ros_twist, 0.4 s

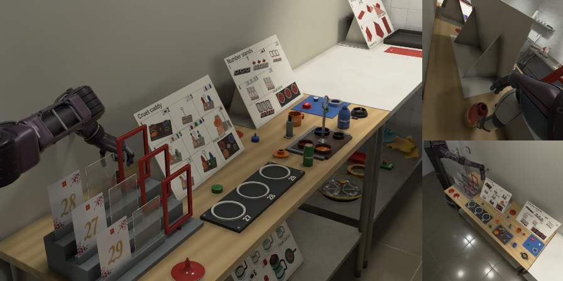R 542 -500 121, 16 -4 -99, -25 -97 0, 60, tips 13 3 104, 20 75 105, 5 76 105, -8 34 56, -18 33 51. Base. Camera -1008 -182 926, 84 -34 -43, -39 -92 -2

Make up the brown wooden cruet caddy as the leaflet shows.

twist: {linear: {x: 0.003, y: -0.002, z: -0.083}, angular: {x: 0.00, y: -0.02, z: 0.00}}
gripper: {position: 0.060}
thumb: {thumb_x: 0.000, thumb_y: 0.000, thumb_z: 0.000}
index: {index_x: 0.000, index_y: 0.000, index_z: 0.000}
middle: {middle_x: 0.000, middle_y: 0.000, middle_z: 0.000}
ring: {ring_x: 0.000, ring_y: 0.000, ring_z: 0.000}
little: {little_x: 0.000, little_y: 0.000, little_z: 0.000}
cmd_vel: {linear: {x: 0.000, y: 0.000}, angular: {z: 0.000}}
